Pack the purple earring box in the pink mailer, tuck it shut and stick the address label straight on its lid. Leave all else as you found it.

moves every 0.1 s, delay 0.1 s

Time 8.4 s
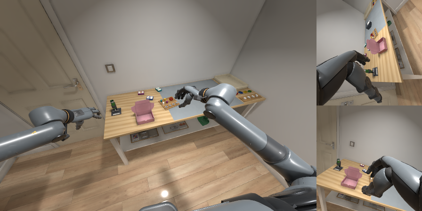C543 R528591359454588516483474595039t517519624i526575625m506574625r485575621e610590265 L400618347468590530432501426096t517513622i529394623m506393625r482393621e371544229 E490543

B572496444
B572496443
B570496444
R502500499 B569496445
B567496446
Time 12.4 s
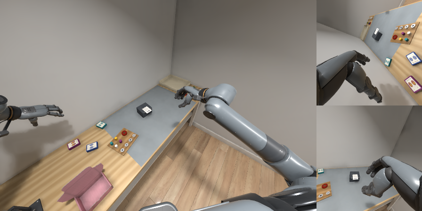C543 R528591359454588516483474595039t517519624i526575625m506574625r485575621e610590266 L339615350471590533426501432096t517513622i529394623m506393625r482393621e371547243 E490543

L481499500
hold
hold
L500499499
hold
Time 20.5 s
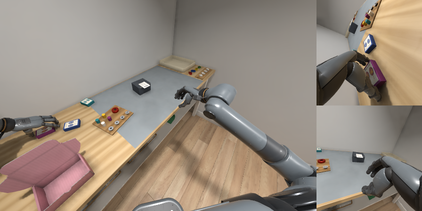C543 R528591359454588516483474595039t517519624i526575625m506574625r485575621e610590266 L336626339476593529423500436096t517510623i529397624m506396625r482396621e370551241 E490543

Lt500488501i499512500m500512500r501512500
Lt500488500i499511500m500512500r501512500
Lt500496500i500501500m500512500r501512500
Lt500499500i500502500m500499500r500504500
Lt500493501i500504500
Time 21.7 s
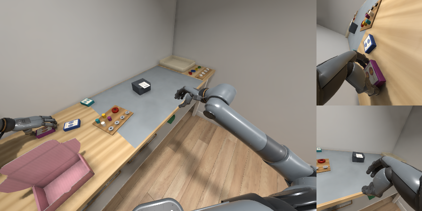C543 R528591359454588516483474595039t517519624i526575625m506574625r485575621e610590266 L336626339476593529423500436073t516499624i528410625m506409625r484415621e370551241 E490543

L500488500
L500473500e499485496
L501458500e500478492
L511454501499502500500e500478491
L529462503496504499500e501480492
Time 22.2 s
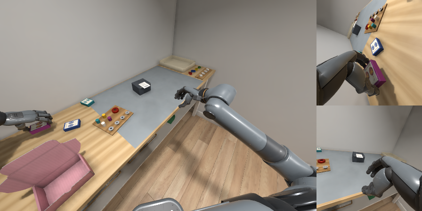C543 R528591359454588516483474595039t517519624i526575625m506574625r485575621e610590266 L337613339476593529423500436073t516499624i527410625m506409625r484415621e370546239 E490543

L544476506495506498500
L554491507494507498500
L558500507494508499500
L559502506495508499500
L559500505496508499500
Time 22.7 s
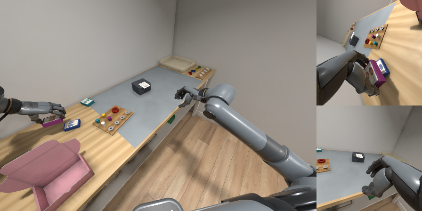C543 R528591359454588516483474595039t517519624i526575625m506574625r485575621e610590266 L363605342481596522416495446073t516499624i527410625m506409625r484415621e371539237 E490543

L559499503496507500500t502490500i499507500
L560498502497507500500
L560497501498508500500e501498507
L559496500499507500500e501499507
L559495498500507500500e501500507
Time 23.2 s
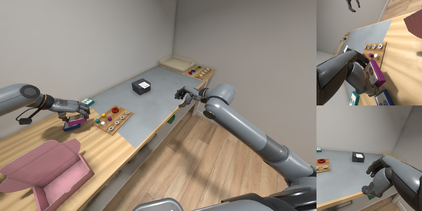C543 R528591359454588516483474595039t517519624i526575625m506574625r485575621e610590266 L395604343483597519409492459073t517499624i528410625m506409625r484415621e371539239 E490543

L559494496501507500500e501502508
L558493496501507500500e501501509
L558492494502506500500
L558491493503506500500
L558490491504506499500
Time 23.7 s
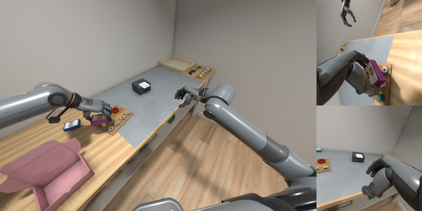C543 R528591359454588516483474595039t517519624i526575625m506574625r485575621e610590266 L427601340485596523405492470073t517499624i528410625m506409625r484415621e372540245 E490543

L558489490505506498500
L556489489505506498500
L555488487505506497500e505503517
L550489487505505497500
L541491489505504497500
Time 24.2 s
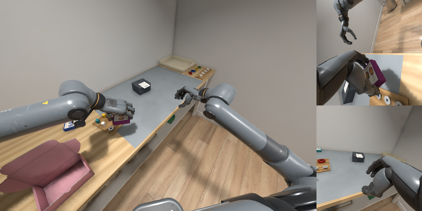C543 R528591359454588516483474595039t517519624i526575625m506574625r485575621e610590266 L457594335491594533402498480073t517499624i528410625m506409625r484415621e374542253 E490543

L526494493503503498500
L510497497
L501499499
hold
hold
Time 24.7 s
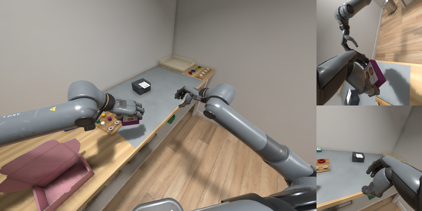C543 R528591359454588516483474595039t517519624i526575625m506574625r485575621e610590266 L467592332494593537402500483073t517499624i528410625m506409625r484415621e375544257 E490543

L500500500 B500500503
B497500511
B493500524
R498499499 B489500536
L498499498 B486499544
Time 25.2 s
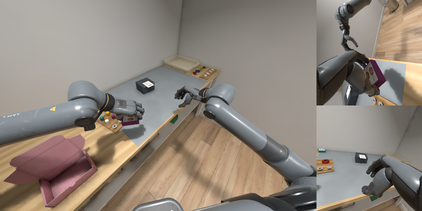C543 R527591359454588515483474595039t517519624i526575625m506574625r485575621e610590264 L466592332494593536402500483073t517499624i528410625m506409625r484415621e375544259 E490543

B483499551
L500500499 B481499559
B479499564
B478499569
R499499499 L499499499 B478499572
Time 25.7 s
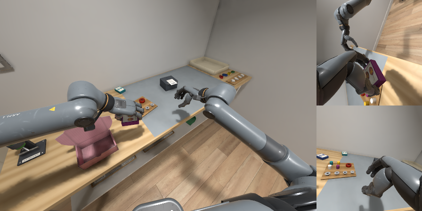C543 R527591359454588516483474595039t517519624i526575625m506574625r485575621e610590264 L466592332494593536401500483073t517499624i528410625m506409625r484415621e376544262 E490543

B478499572
R500500500 B479499570
L501500500 B480499566
B481499561
B484499554
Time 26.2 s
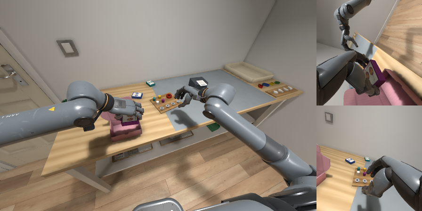C543 R527591359454588516483474595039t517519624i526575625m506574625r485575621e610590265 L466592332494593537401500483073t517499624i528410625m506409625r484415621e376543261 E490543

R501500500 B487499544
L501500501 B490500535
B493500523
L502500501 B497500512
R502500500 Lt500489501
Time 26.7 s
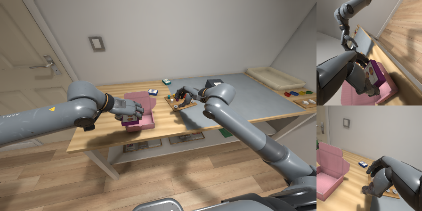C543 R527591359454588516483474595039t517519624i526575625m506574625r485575621e610590266 L466592332494593537401500483073t517499624i528410625m506409625r484415621e375544258 E490543

hold
hold
hold
hold
R500500500
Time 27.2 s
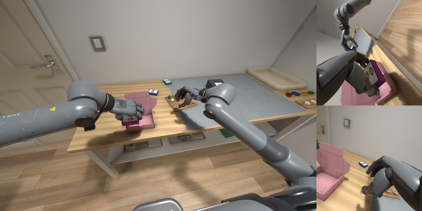C543 R528591359454588516483474595039t517519624i526575625m506574625r485575621e610590266 L467592332494593536401500483073t516499624i528410625m506409625r484415621e375544257 E490543

hold
hold
hold
hold
R498499501
R492498503
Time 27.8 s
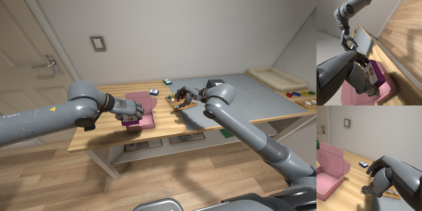C543 R528591359454588516483474595039t517519624i526575625m506574625r485575621e610590266 L467592332494593536401500483073t516499624i528410625m506409625r484415621e375544257 E490543

R483496506499500501500e496495517
R474494510e495490527
R468492512e493487533
R467490512e491485534
R470490511e491484531
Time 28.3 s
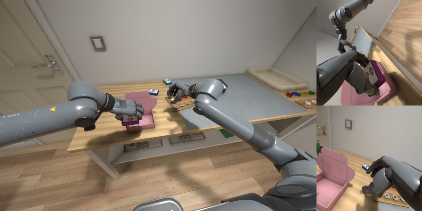C543 R515588364454587515483475595039t517519624i526575625m506574625r485575621e607587277 L467592332494593536402500483073t516499624i528410625m506409625r484415621e375544257 E490543

R476492509501500500500e492485525
R483493506501501500500e494488517
R491496503e497493509
Re499498503 Lt502489501
hold
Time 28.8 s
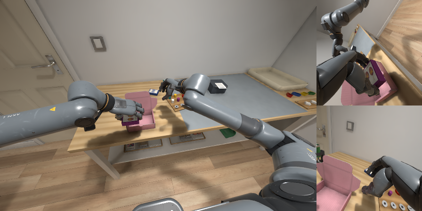C543 R506585368454587516484474595039t517519624i526575625m506574625r485575621e603580289 L467592332494593536401500483073t516499624i528410625m506409625r484415621e375544257 E490543

hold
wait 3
R501500499
hold
hold
R500499500
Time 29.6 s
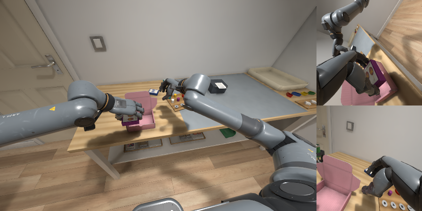C543 R506585368454587516484474595039t517519624i526575625m506574625r485575621e603580289 L466592332494593536401500483073t517499624i528410625m506409625r484415621e375544257 E490543

hold
L500500500
R497501502500500499500 L503505508
R494503505 L507512518
R490506509 L510520528
R487507511 L512525534
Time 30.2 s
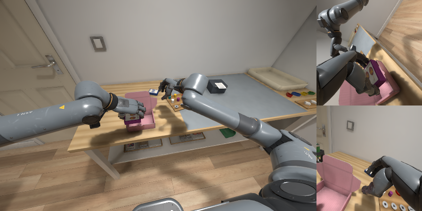C543 R504585369455588516484474595039t517519624i526575625m506574625r485575621e602580290 L468595337494593536401500483073t517499624i528410625m506409625r484415621e376546261 E490543

R488506509501500500500 L512523532501501500500
R491504507 L509517525
R495502503 L505509514
hold
hold
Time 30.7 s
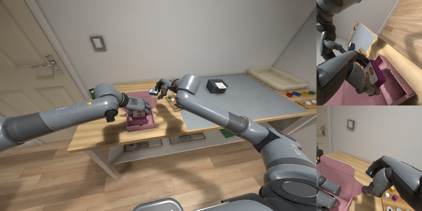C543 R499588373455588517484474595039t517519624i526575625m506574625r485575621e597582294 L473604350494593537401500484073t517499624i528410625m506409625r484415621e384554272 E490543

R500500500 L500500499
L500501500t500490500
L499507504
L498514509
L498523510
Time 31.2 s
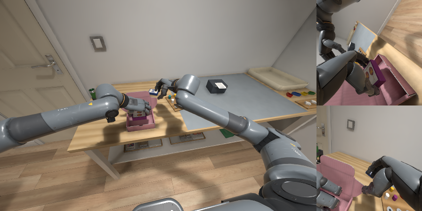C543 R499588373455588517484474595039t517519624i526575625m506574625r485575621e597583294 L473606351494593537401500484073t517499624i528410625m506409625r484415621e384555273 E490543

L499530509
L499532506
L500530502e504511502
L500523500
L500516500
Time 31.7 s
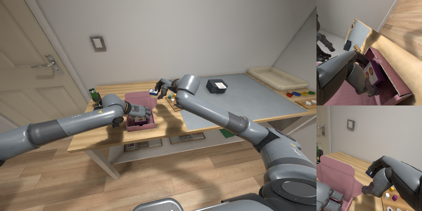C543 R499588373455588517484474595039t517519624i526575625m506574625r485575621e597583294 L473622354494593537401500484073t517499624i528410625m506409625r484415621e386562275 E490543

L500510500
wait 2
Lt501491501i500506501
Lt500496500i500502500m500501500
Lt500501500i500499500m500499500
Lt500501500r500499500
Lt500502500i500498500m500498500r500497500
Lt500502500i500498500m500497500r500496500
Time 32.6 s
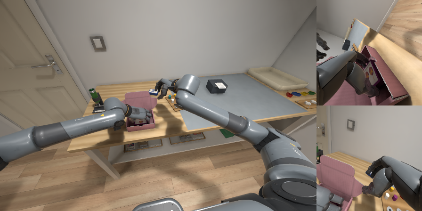C543 R499588373455588517484474595039t517519624i526575625m506574625r485575621e597583294 L473625354494593537401501484076t516501623i528408625m506408625r484415621e387564275 E490543

Lt500504500i500495500m500495500r499494500
Li501494500m500495500r499489500
hold
hold
hold
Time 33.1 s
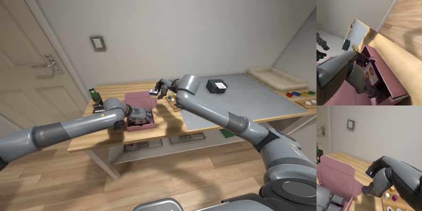C543 R499588373455588517484474595039t517519624i526575625m506574625r485575621e597583294 L473625354494593537401500484087t516505623i528401625m506402625r483403621e387564275 E490543

L500494499i500501500
L500486497
L501475494
L501466492
L502465491
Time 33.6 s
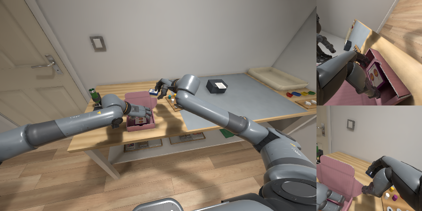C543 R499588373455588517484474595039t517519624i526575625m506574625r485575621e597583294 L473617353494593537401501484087t516505623i528402625m506402625r483402621e386561274 E490543

L501472492
L501483495
L501494498
L500499500
hold
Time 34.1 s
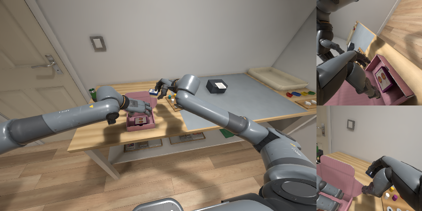C543 R499588373455588517484474595039t517519624i526575625m506574625r485575621e597583294 L473607350494593537401500484087t516505623i528402625m506402625r483402621e384556273 E490543

Rt500501500i500499500r500499500 L499499500500499500500t501497500i500502500m500501500r500501500
L494496499499494497500t501492500i499508500m500507500r501507500
L486491498497488492500t500487500i499512500m500511500r501512500
L478485496496481488500t500487500i499512500m500512500r501512500
R500499499 L472481495495476484500t500487500i499512500m500512500r501512500
L470480495494474483500t500488500i499512500m500512500r501512500
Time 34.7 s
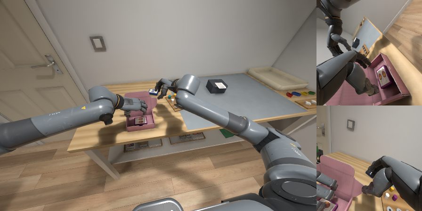C543 R499588373455588517484474595038t517520624i526574625m506574625r485574621e597583294 L468603349498594533406509467064t517493623i527414625m506412625r484413621e380555266 E490543

L470480495494473483500t500500501i500501500m500501500r501506500
L471481497495473483500t500496500i500502500m500501500r500505500
L472483500495473482500t500499500i500503500m500504500r500503500
L473484505494473482500r500503500
L474486508494474482500t500496500m500506500
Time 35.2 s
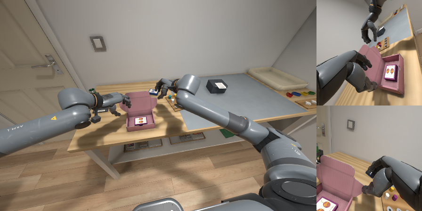C543 R500588373455588517484474595038t517520624i526574625m506574625r485574621e597583294 L452593347514595526441529425046t517484624i526423625m506421625r485424621e372552248 E490543

L475488513494473482500t500495500i500502500m500500499
L477489516494473483500t500499500i500501500m500501500e499508494
L480490518495473483500t500499500e501510501
R500500499 L481492520495474483500
L493500521496481487500m500501500
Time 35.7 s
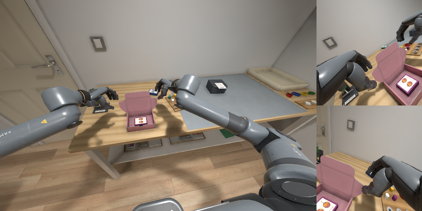C543 R500588373455588517484474595038t517520624i526574625m506574625r485574621e597583294 L440586354532591527494530405039t517481624i526426625m506425625r485426621e371555244 E490543

L506507520498490494500
L510508513499496498500
hold
L501500500
R500499499
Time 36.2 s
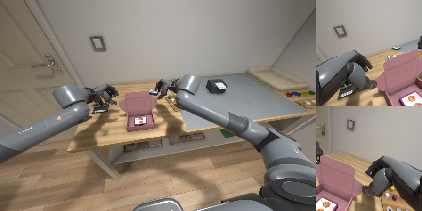C543 R500588372455588517484474595038t517520624i526574625m506574625r485574621e597583293 L440588362538588530516525405038t517481624i526426625m506426625r485426621e374563250 E490543

L500500500
hold
hold
L501500500
hold
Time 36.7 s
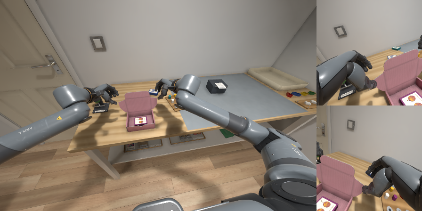C543 R500588373455588517484474595038t517520624i526574625m506574625r485574621e597583294 L441588363538588530516526405038t517481624i526426625m506426625r485426621e374563250 E490543

hold
R495507501t500502500i500498500m500498500r500498500 L505508502t500498500i500502500m500502500r500502500
R490514501t500505500i500495500m500495500r500495500 L509516504t500495500i500505500m500505500r500505500
R489517501m500495500r500495500 L510519504t500495500m500505500r500505500
R491516500t500505500i500495500m500495500r500495500 L509516503t500495500i500505500m500506500r500505500
R492515499t500505500i500495500m500495500r500494500 L508514502t500495500i500505500m500506500r500505500
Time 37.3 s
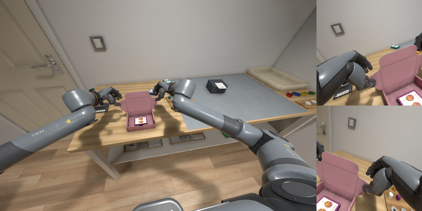C543 R496593373455588517484474595029t517524624i526569625m506570625r485570621e595585294 L444594364538588530516526405029t517476624i526431625m506431625r485430621e376568252 E490543

R493513498i500495500m500495500r500494500 L507513501t500495500i500505500m500506500r500505500
R496508499t500504500i500495500m500495500r501494500 L504508500t500495500i500505500m500506500r500506500
Rt500505500i500495500m500495500r501494500 L501503500t500495500i499505500m500506500r501506500
Rt500505500i500495500m500495500r501494500 Lt500495500i499505500m500506500r501506500
Rt500505500i499495500m500495500r501494500 Lt500495500i499506500m500506500r501506500
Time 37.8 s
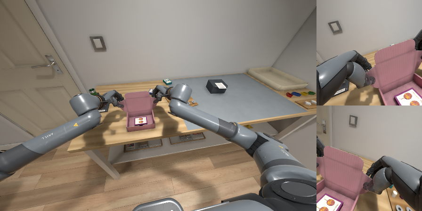C543 R494598373455588517484474595015t517531624i525562625m506562625r486561621e593589294 L446598364538588530516526405013t517469624i525439625m506440625r486439621e378572254 E490543

Rt500505500i499495500m500495500r501494500 Lt500495500i499506500m500506500r501506500
Rt500505500i499494500m500495500r501494500 Lt500494500i499506500m500506500r501506500
Rt500505500i499494500m500495500 Lt500494500i499506500r500505500
Rt500506500i500495500m500494500 Lt500494499
Rt500502499i500498499m500499499r500498499 L500499499t500495498i500503498m500502498r500506499
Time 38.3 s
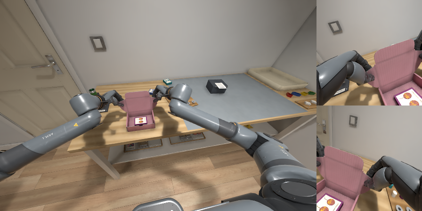C543 R494598373455588517484474595001t517537624i524555625m506554625r487552621e593589294 L446598364538588530516526405000t517463625i524446626m506448626r487447621e378572254 E490543

Rt500506498i500496498m500500499r500496500 Lt501490496i500506497m500503498
Rt501511496i499493497m500499498 Lt502486494i499508496m500504497
Rt501513495i499492497m500497499 Lt501487495r500501500
Lm500505498
Rt501512496i499491497m500496499
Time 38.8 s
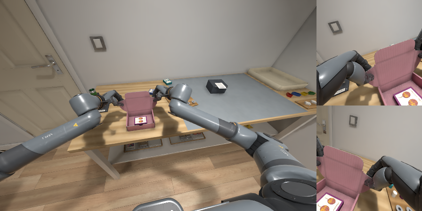C543 R494598373455588517484474595000t517540623i524554625m506554624r487548621e592589294 L447598364538588530516526405000t517461623i524447625m506448624r487453621e378572254 E490543

R501501495501503501500m500496498 L500501495502497500500
R501503487503509503500 L502502487505491498500
R502504482503515505500 L503503483504485496500
R502504484499519507500 L503503484501481493500
R501505488495520508500e484520492 L503504489498480491500e510521500
